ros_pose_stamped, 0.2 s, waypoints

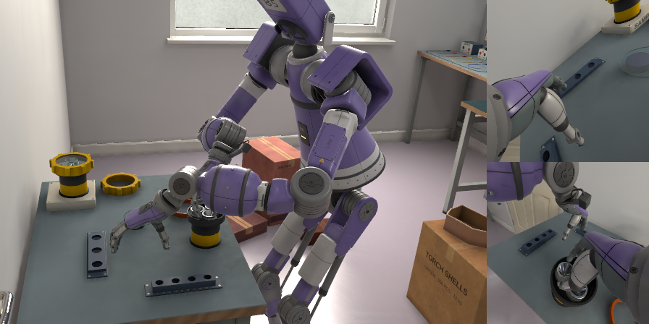R 393 109 104, -3 34 -94, 100 9 0, 28, tips 15 17 124, 15 76 126, 7 44 73, -10 40 64. L 588 141 62, 1 -6 -100, -92 38 -3, 96, tips 15 15 121, 21 -108 123, 4 -109 124, -13 -109 120. Base. Camera 880 1245 794, -42 -82 -40, -90 43 6
right_pose: {position: {x: 0.3933, y: 0.1093, z: 0.1042}, orientation: {x: -0.665, y: -0.726, z: -0.116, w: 0.129}}
right_gripper: {position: 0.0278}
right_thumb: {thumb_x: 0.0148, thumb_y: 0.0170, thumb_z: 0.1242}
right_index: {index_x: 0.0150, index_y: 0.0761, index_z: 0.1256}
right_middle: {middle_x: 0.0066, middle_y: 0.0436, middle_z: 0.0728}
right_ring: {ring_x: -0.0096, ring_y: 0.0402, ring_z: 0.0643}
left_pose: {position: {x: 0.5877, y: 0.1415, z: 0.0618}, orientation: {x: 0.556, y: -0.831, z: 0.027, w: 0.013}}
left_gripper: {position: 0.0960}
left_thumb: {thumb_x: 0.0148, thumb_y: 0.0148, thumb_z: 0.1215}
left_index: {index_x: 0.0209, index_y: -0.1085, index_z: 0.1226}
left_middle: {middle_x: 0.0041, middle_y: -0.1087, middle_z: 0.1237}
left_ring: {ring_x: -0.0126, ring_y: -0.1094, ring_z: 0.1197}
base: {forward: 0.0000, left: 0.0000, turn_left: 0.000}

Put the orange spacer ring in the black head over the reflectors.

right_gripper: {position: 0.0282}
right_thumb: {thumb_x: 0.0149, thumb_y: 0.0176, thumb_z: 0.1243}
right_index: {index_x: 0.0151, index_y: 0.0759, index_z: 0.1257}
right_middle: {middle_x: 0.0066, middle_y: 0.0438, middle_z: 0.0731}
right_ring: {ring_x: -0.0096, ring_y: 0.0403, ring_z: 0.0658}
left_thumb: {thumb_x: 0.0149, thumb_y: 0.0150, thumb_z: 0.1214}
left_index: {index_x: 0.0209, index_y: -0.1081, index_z: 0.1223}
left_middle: {middle_x: 0.0041, middle_y: -0.1091, middle_z: 0.1229}
left_ring: {ring_x: -0.0127, ring_y: -0.1094, ring_z: 0.1197}
